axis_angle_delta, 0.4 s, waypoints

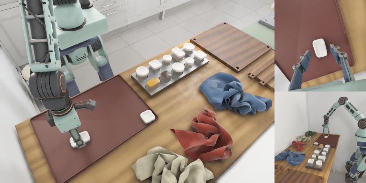R 516 -241 52, 0 1 -100, 99 -17 0, 68. Base. Camera 868 -256 669, -48 40 -78, 62 79 2

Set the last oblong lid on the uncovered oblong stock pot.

position: 0.0 0.0 -0.6; rotation: -0.54 -0.65 0.54 0.6
